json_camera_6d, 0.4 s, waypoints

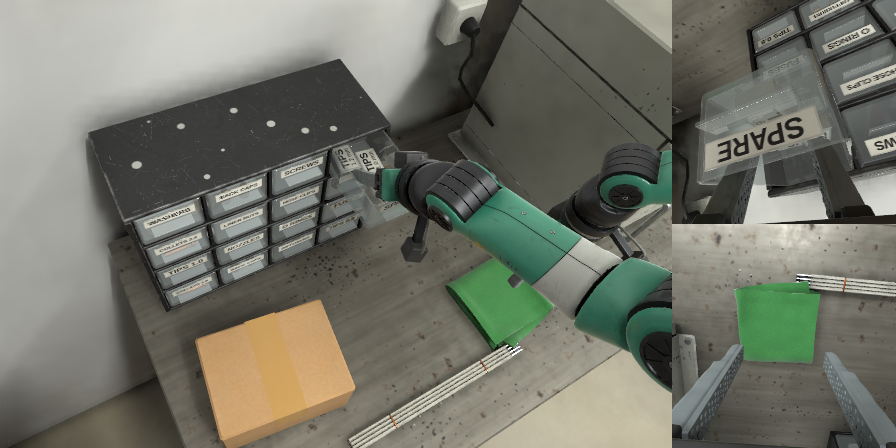R 321 71 792, -11 52 84, -87 37 -34, 80. L 60 -74 750, -30 -19 93, -95 4 -30, 43. Base. Camera 1692, 11 -52 -84
{"right": {"position": [0.321, 0.071, 0.792], "rotation": [0.488, 0.768, -0.414, -0.866, 0.367, -0.340], "gripper": 0.080}, "left": {"position": [0.060, -0.074, 0.750], "rotation": [-0.015, 0.981, 0.193, -0.952, 0.044, -0.302], "gripper": 0.043}, "base": [0.000, 0.000, 0.000]}

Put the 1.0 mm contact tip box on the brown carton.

{"right": {"position": [0.321, 0.071, 0.792], "rotation": [0.488, 0.769, -0.413, -0.866, 0.367, -0.340], "gripper": 0.080}, "left": {"position": [0.058, -0.076, 0.753], "rotation": [0.184, 0.948, 0.260, -0.936, 0.249, -0.246], "gripper": 0.043}, "base": [0.000, 0.000, 0.000]}
